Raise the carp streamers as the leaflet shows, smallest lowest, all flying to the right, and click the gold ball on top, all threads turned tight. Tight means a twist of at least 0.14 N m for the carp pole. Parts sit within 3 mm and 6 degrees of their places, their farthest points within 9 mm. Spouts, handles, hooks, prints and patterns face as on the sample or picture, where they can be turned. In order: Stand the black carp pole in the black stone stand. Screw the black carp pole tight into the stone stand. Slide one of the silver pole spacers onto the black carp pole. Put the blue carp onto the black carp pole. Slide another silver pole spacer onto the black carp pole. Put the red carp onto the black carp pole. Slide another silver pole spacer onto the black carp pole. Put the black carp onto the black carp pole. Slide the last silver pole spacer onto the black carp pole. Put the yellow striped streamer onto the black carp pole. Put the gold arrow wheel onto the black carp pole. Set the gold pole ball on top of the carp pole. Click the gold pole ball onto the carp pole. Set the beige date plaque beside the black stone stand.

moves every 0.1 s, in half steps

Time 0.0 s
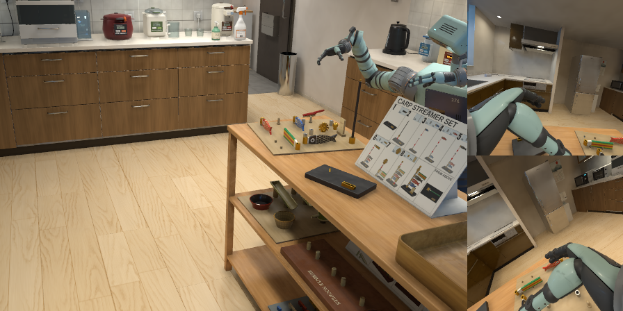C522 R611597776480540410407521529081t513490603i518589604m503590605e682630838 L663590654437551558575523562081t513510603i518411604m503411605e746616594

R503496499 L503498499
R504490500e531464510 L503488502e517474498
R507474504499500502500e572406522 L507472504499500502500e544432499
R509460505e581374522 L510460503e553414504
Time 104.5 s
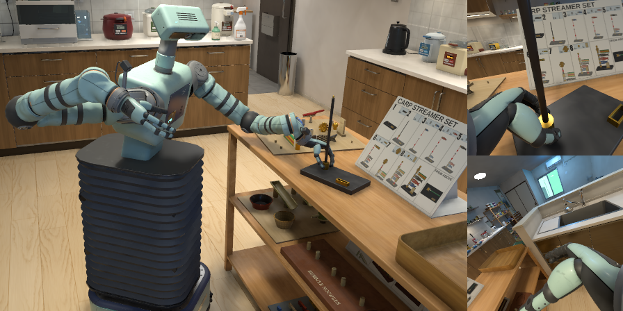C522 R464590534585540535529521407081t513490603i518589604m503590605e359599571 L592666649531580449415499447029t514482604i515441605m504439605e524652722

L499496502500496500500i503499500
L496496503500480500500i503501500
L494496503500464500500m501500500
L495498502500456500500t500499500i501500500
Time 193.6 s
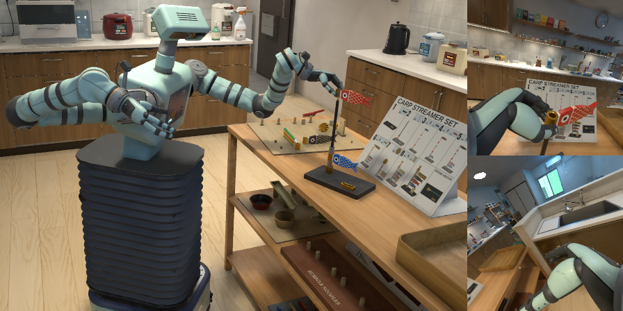C522 R464590534585540535529521407081t513490603i518589604m503590605e359599571 L593598643549556433418502442014t512475604i520448605m505449606e535630704

L498520503
L497520505
L498524503
L499530502e496516516
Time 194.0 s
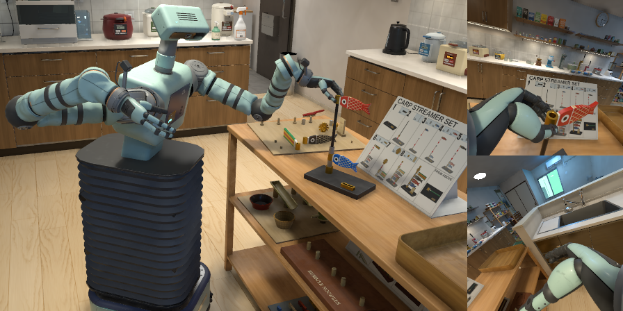C522 R464590534585540535529521407081t513490603i518589604m503590605e359599571 L593603643549556433418502442014t512475604i520448605m505449606e534634706

L498550503500496500500e491526520
L496568503500494500500e486540522
L498582503498494499500e480546523
L498590503500494500500e477546524
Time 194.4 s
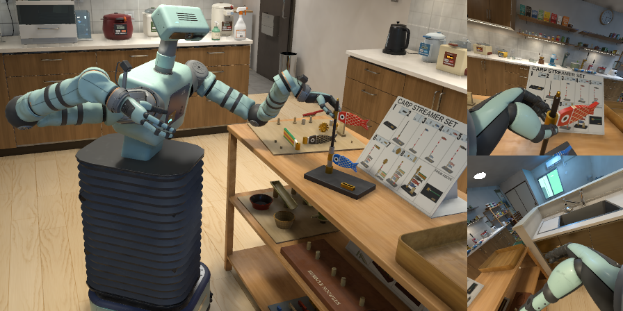C522 R464590534585540535529521407081t513490603i518589604m503590605e359599571 L593618643551556435420502440014t512475604i520448605m505449606e531642711

L497588501500494500500t502481493e477540524
L497584501e479536521
L498568503500496500500e482528515
L498548503e487518511
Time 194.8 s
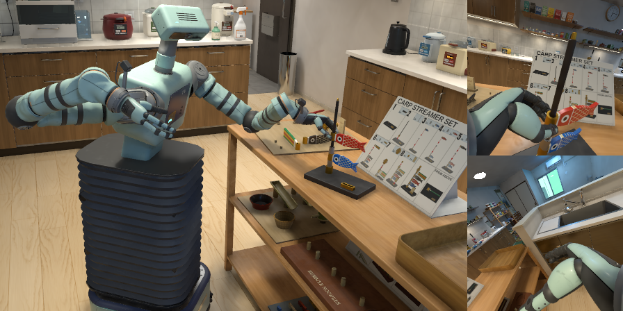C522 R464590534585540535529521407081t513490603i518589604m503590605e359599571 L592637643554556437423502437014t512475604i520448605m505449606e526650715

L498530503e493510508
L498518503e496506507
L499508502
hold
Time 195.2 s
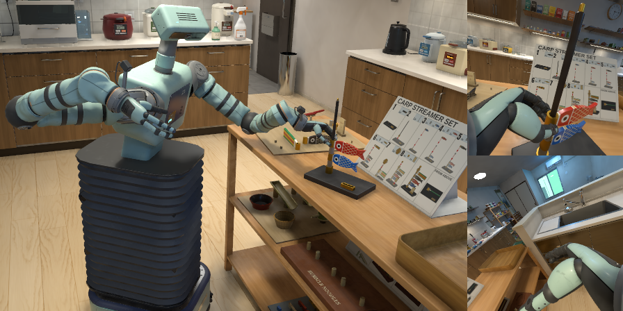C522 R464590534585540535529521407081t513490603i518589604m503590605e359599571 L592642643554556437423502436013t513475604i520448605m505449606e525652717

hold
hold
hold
L498498503500502500500
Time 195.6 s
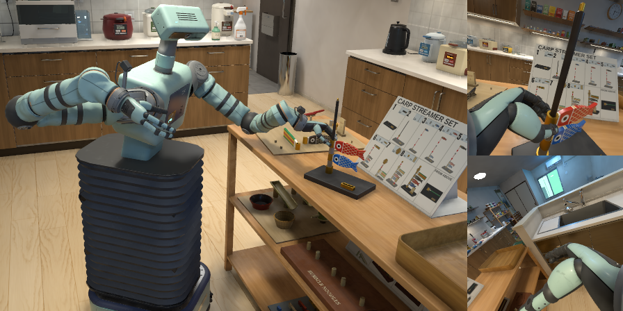C522 R464590534585540535529521407081t513490603i518589604m503590605e359599571 L592642643554556437423502436013t513475604i520448605m505449606e525652717

hold
L499498502498502499500
hold
hold
